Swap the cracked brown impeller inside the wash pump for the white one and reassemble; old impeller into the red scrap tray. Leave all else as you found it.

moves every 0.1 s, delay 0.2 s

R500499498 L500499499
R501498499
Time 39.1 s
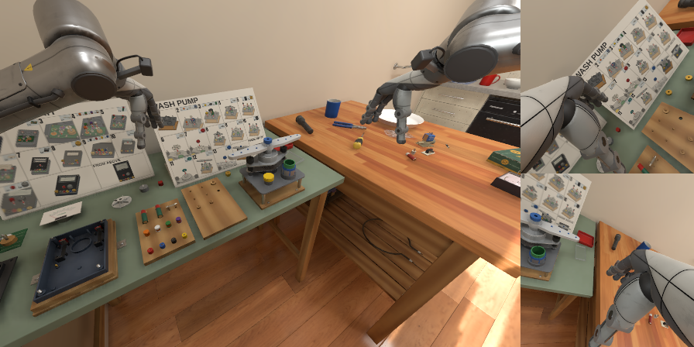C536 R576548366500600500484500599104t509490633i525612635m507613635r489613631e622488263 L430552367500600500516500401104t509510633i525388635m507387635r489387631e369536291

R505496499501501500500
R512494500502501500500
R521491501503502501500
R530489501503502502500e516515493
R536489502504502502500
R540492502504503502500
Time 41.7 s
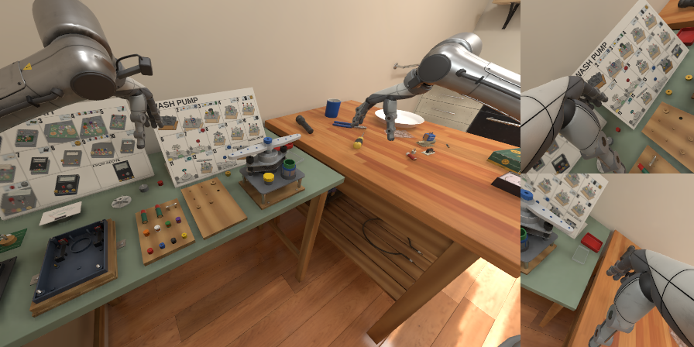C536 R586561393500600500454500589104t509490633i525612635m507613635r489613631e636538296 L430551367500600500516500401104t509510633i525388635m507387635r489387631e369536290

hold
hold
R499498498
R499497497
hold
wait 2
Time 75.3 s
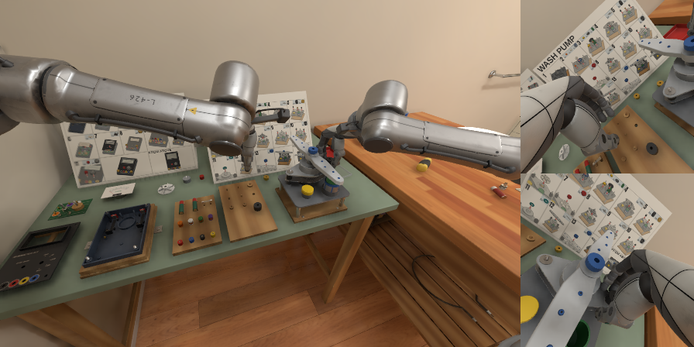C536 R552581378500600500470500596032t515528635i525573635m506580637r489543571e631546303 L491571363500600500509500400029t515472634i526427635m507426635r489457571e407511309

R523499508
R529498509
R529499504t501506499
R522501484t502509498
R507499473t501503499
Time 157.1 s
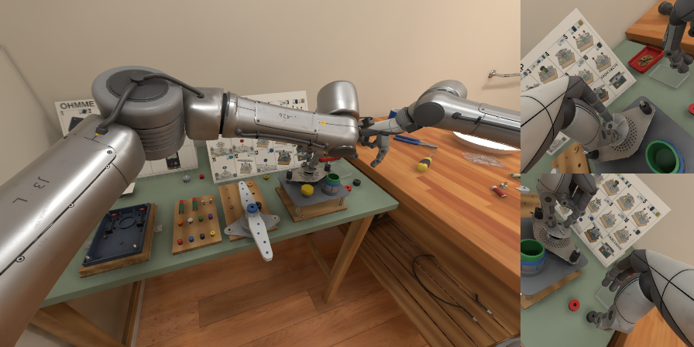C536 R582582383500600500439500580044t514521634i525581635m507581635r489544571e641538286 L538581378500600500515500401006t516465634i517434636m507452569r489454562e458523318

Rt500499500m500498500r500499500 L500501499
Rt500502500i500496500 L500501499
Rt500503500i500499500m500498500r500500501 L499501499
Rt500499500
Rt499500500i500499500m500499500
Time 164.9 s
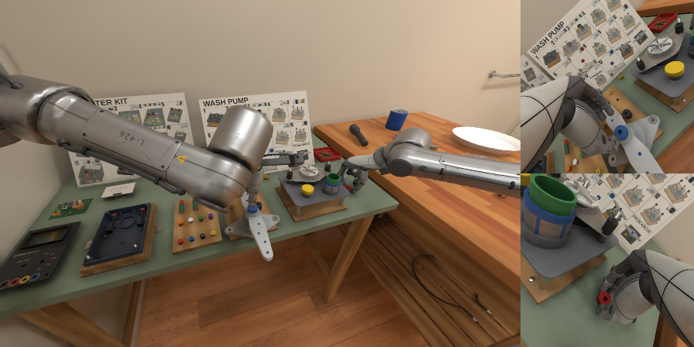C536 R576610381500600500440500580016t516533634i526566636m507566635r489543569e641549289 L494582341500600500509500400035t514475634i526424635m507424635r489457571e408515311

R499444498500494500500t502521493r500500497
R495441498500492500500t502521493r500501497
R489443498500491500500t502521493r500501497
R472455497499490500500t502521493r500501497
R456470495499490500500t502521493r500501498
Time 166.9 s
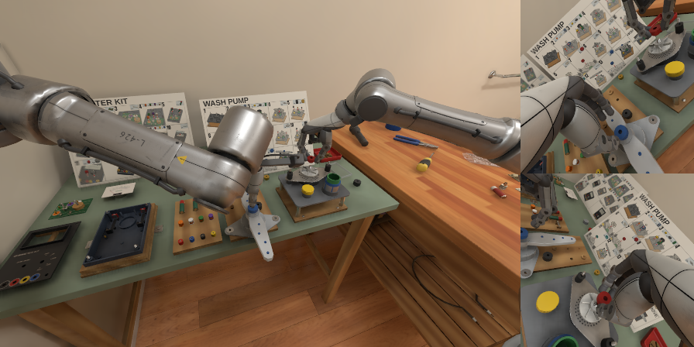C536 R539577377500600500418500557016t516534634i526566636m506565635r489547560e627544309 L494582341500600500509500400035t514475634i526424635m507424635r489457571e408515311

R500505499t501521493
R499504499t501521493
R498503498t501521493
R499503498t501521493
R499503499500504500500t501521493
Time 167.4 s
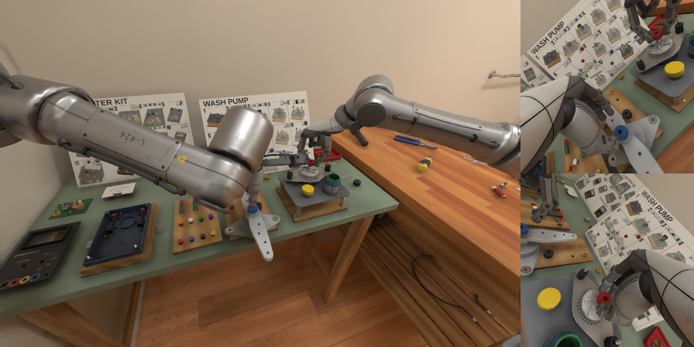C536 R539580377500600500418500557016t516534634i526566636m506565635r489547560e627545309 L494582341500600500509500400035t514475634i526424635m507424635r489457571e408515311

R500503499500523500500t501521493
R500501498500544500500t501521493
R499500498500555500500t501521493
R498500498500554500500t501520493
R499500499501535499500t501520493i497487496
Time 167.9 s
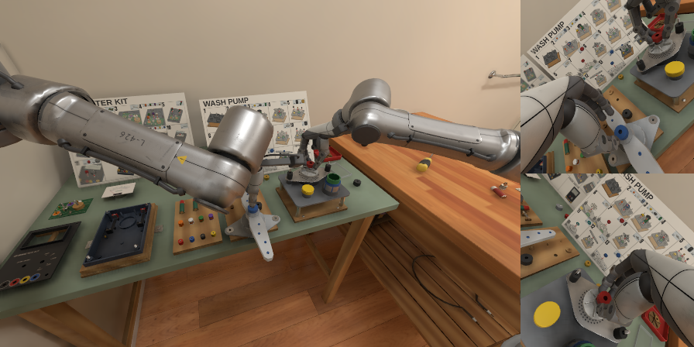C536 R539581377500600500439500579016t516534634i526567636m506566635r489547560e628546309 L494582341500600500509500400035t514475634i526424635m507424635r489457571e408515311

R499500499501515499500t501520493
Rt501521493
Rt501521493m500492497
Rt500516495i499490497m500494497
Rt500505499i500497499m500498499
Rt500499500i500501500m499500500
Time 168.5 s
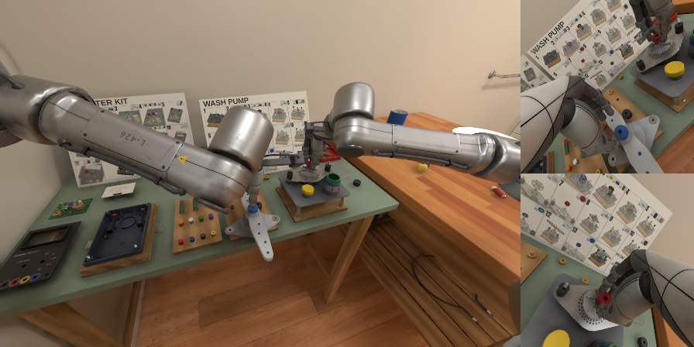C536 R539581377500600501486499599016t516534634i525567636m506565635r489547560e623547314 L495582341500600500509500400035t514475634i526424635m507424635r489457571e408515311

Rm500501500
R499500498500498500500t500499500i499501500
R499499498500491500500m500501500
R500499501500485500500t500497500i500503500m500503500
R506500511500488500500t499495500i500507500m500508500r500499503
R510501519t499495500i500506499r500499506
R500500510500499500500i500503500m500504500r500499506
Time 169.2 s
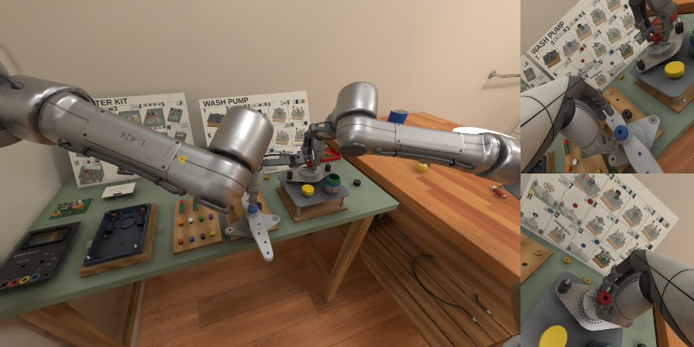C536 R539582377500600500478500598020t515532634i525569636m506567635r489547560e624547312 L495582341500600500509500400035t514475634i526424635m507424635r489457571e408515311

R485500494r500499506
R473498489i500499500r500498505
R470498490
R483498481t501507499m501500500r500499502
R502499470
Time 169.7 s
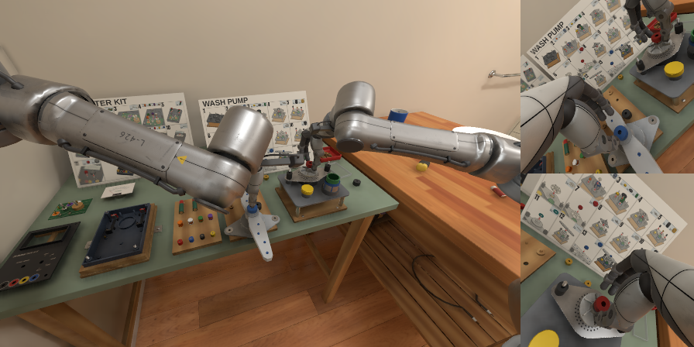C536 R538582380500600500470500595037t514521635i525575636m506575635r489545568e622548315 L494582341500600500509500400035t514475634i526424635m507424635r489457571e408515311

R519499480
R526498499e516494483
R530500508m499496499e516492482
R530500507m498490498
R515500516m498492498
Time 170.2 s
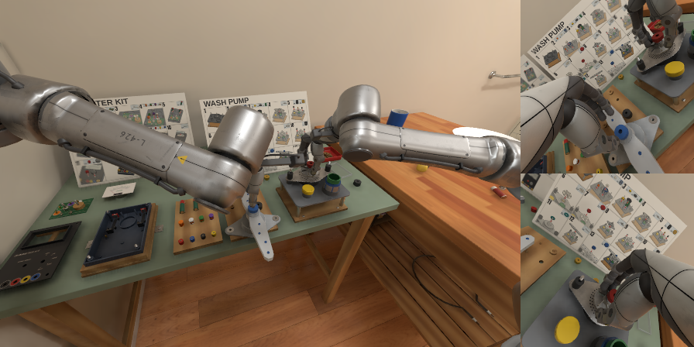C536 R536582373500600501470499595034t515527634i525574635m509581637r489543571e626547311 L495582341500600500509500400035t514475634i526424635m507424635r489457571e408515311

R495499527i498491499m500498500
R480499517m500501500
R474499499i500499500
R472498490i501501500
R471498490
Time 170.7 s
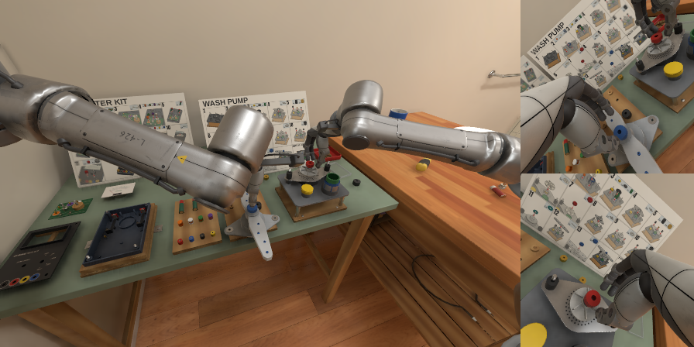C536 R541582382500600499470501595029t515527634i525573635m507573635r489543571e624547312 L494582341500600500509500400035t514475634i526424635m507424635r489457571e408515311

R484499481t501508499i500501500
R502500471t501505500
R518499480t500501500
R525498499
R530499508t500499500
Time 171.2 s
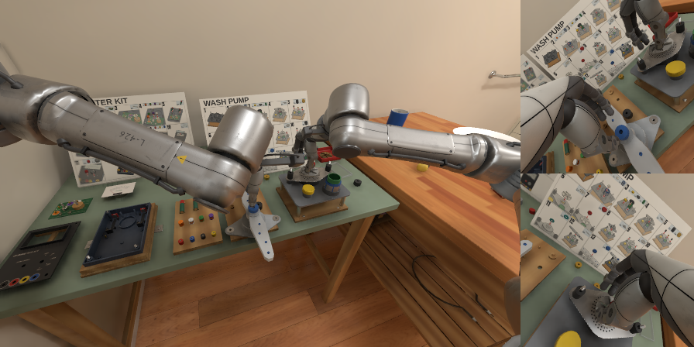C536 R534582374500600500470500596030t515528634i526574635m507574635r489543571e623548314 L495582341500600500509500400035t514475634i526424635m507424635r489457571e409515311

R530500507m499491498
R515500516m499492498e502498498
R496499527i498491499m500499500
R480498517
R474499499i500499500
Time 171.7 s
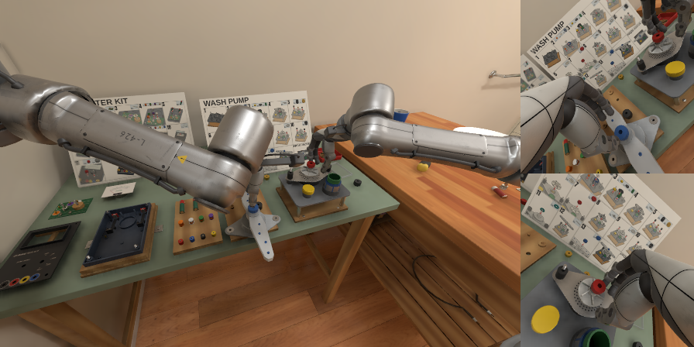C536 R545582375500600500470500595033t515527634i526580636m507574635r489543571e629546307 L495582341500600500509500400035t514475634i526424635m507424635r489457571e409515311

R472498491m500501500
R471498490i501501500
R484499481t501509499
R502500471
R518499480t500501500
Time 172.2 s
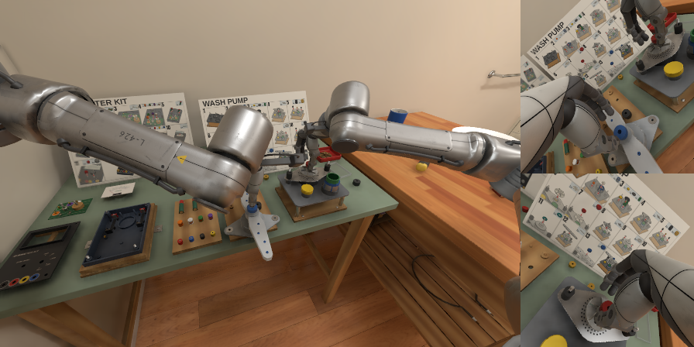C536 R533582380500600500470500595034t514523634i525573636m507574635r489543571e620548317 L494581341500600500509500400035t514475634i526424635m507424635r489457571e408515311

R526498499
R530499508
R530500508t500499500m498491498
R515499517i498496499m499492498
R496499526i497491499m500498500e485504517
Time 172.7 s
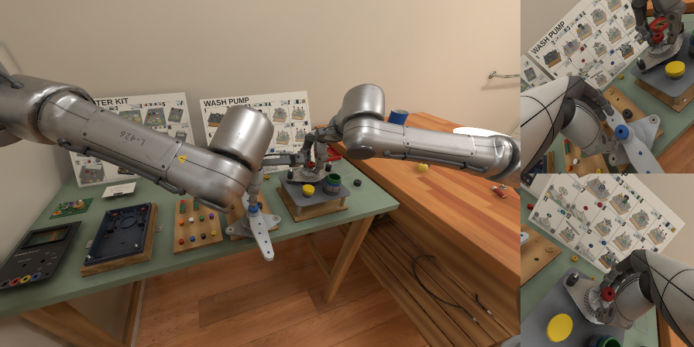C536 R539582374500600500470500595034t515528634i526575636m508581637r489543571e628547309 L495581341500600500509500400035t514475634i526424635m507424635r489457571e409515311

R480499516m501501500
R474499499i500499500
R472498491i501501500
R471498491
R484498481t501508499
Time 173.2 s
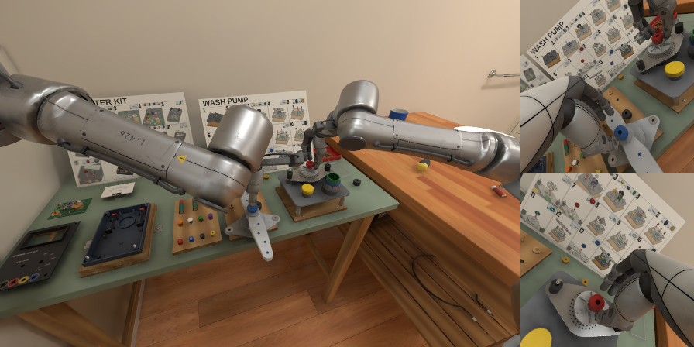C536 R539582381500600500470501596035t514522635i525573635m507574635r489543571e623547313 L494582341500600500509500400035t514475634i526424635m507424635r489457571e408515311

R502499471
R519499480t500501500
R526498499
R530500508
R530500508m498490498
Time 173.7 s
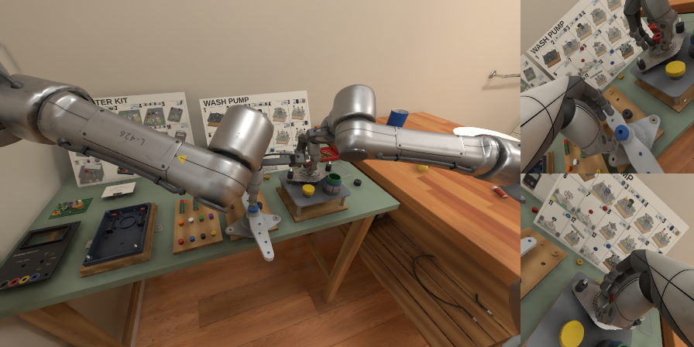C536 R535582372500600501470499595031t515528634i526574635m508577636r489543571e624547312 L495581341500600500509500400035t514475634i526424635m507424635r489457571e409515311

R515500517m498492498
R496499527i497491499m499498500
R480499517i499496499m500501500e480504522
R474499499i500499500e485501516
R472498490i500501500e485503515
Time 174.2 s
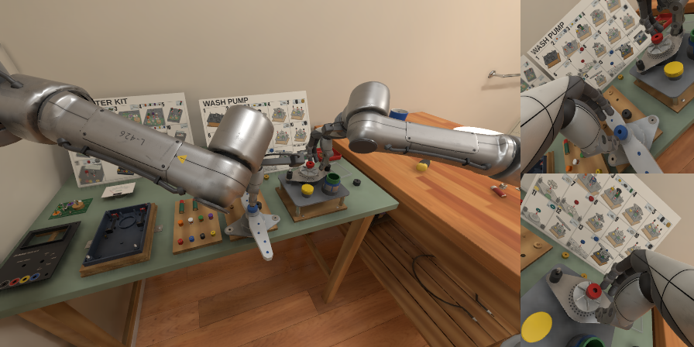C536 R543582381500600500470500595029t515527634i526574636m506572635r489543571e626547310 L494581341500600500509500400035t514475634i526424635m507424635r489457571e408515311

R471498490i500501500
R484499481t501508499m500500501
R502500471
R519499481t500501500
R526498500t500499500
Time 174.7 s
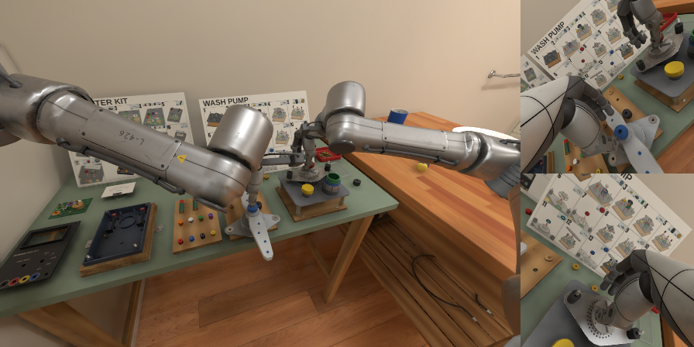C536 R532582379500600500470500595032t514526634i525574635m507574635r489543571e620548317 L494581341500600500509500400035t514475634i526424635m507424635r489457571e408515311

R530499508
R530500505m498491497
R512500503m499493497
R490499504i498491499m500499499
R480499505i499490499
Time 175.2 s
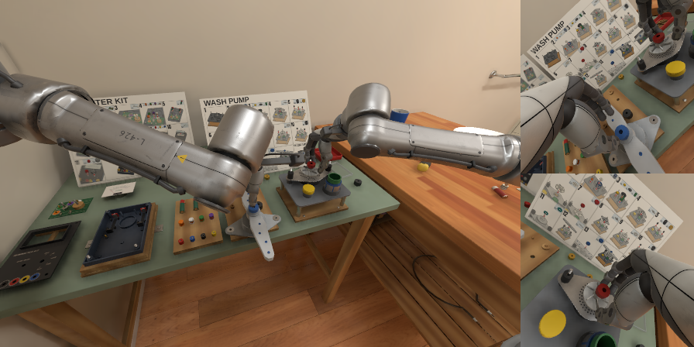C536 R544582375500600500470500595035t515527634i527582636m507575636r489543571e629546307 L495581341500600500509500400035t514475634i526424635m507424635r489457571e409515311

R483499503i500492499m500502501
Ri500494499m500501501
Ri500501500
Ri500503500
hold
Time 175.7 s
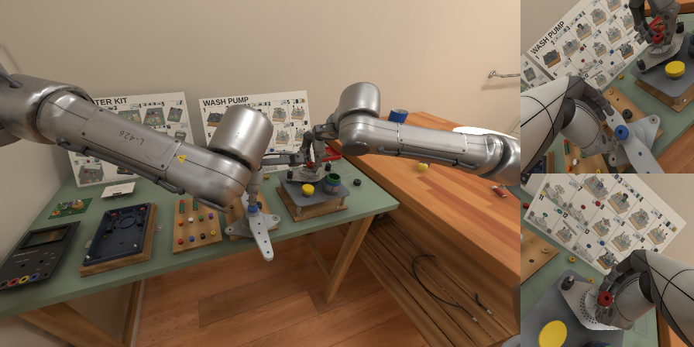C536 R539582377500600500470500596029t515527634i525570635m506574635r489543571e625547312 L494581341500600500509500400035t514475634i526424635m507424635r489457571e408515311

R500499501i500502500
R506499511
R510499520
R500499510
R484499494
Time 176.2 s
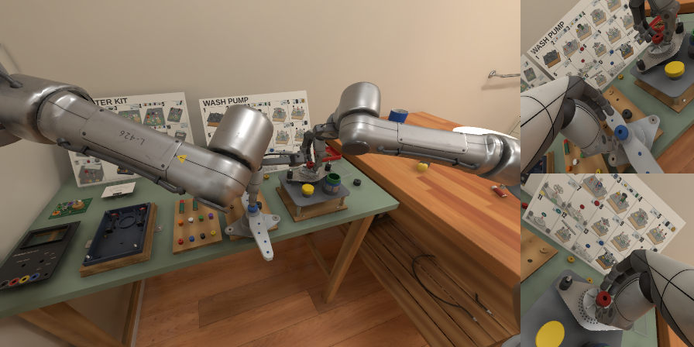C536 R539582378500600500470500595030t515527634i525574635m507574635r489543571e625547312 L494581341500600500509500400035t514475634i526424635m507424635r489457571e408515311

R473498489
R469498490t501505500
R483499481t501508499e496499504
R502499470
R519499480t500501500
